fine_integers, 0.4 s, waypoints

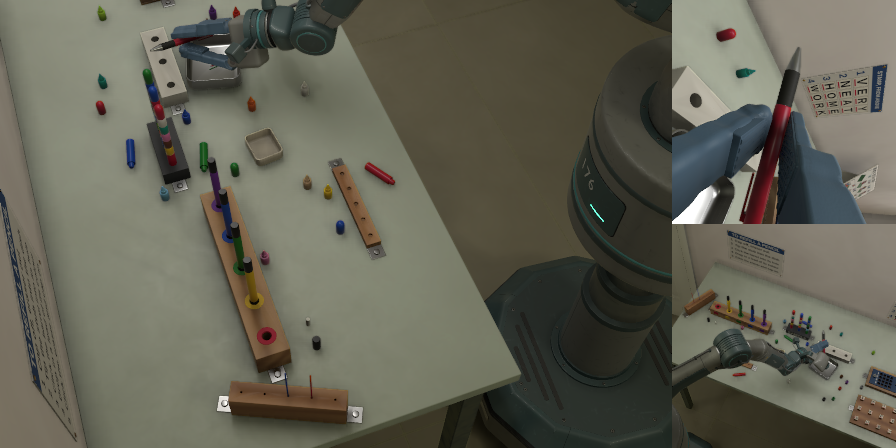R 752 -450 122, 87 -41 -28, 1 -55 83, 12. Base. Camera 755 701 1217, -13 -54 -83, -97 24 -1
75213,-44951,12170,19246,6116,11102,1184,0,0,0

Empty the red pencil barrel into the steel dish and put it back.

72309,-35543,13069,16977,10569,9117,0,6,-9,-2
